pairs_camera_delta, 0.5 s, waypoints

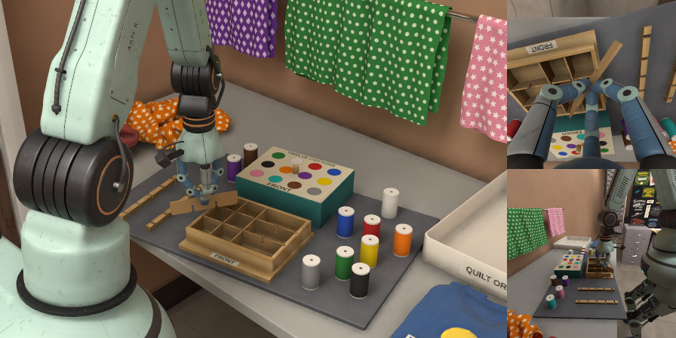R -97 51 1345, 1 87 50, -27 -48 83, 0, tips 0 -9 147, 5 4 146, -6 4 146. Base. Camera 1603, 0 -86 -50

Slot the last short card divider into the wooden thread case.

position x=+95 y=+18 z=-26 rotation rx=-1.0 ry=-29.4 rz=-18.3 grip=+1 thumb thumb_x=+0 thumb_y=+13 thumb_z=-7 index index_x=-14 index_y=-13 index_z=-11 middle middle_x=+14 middle_y=-10 middle_z=-10
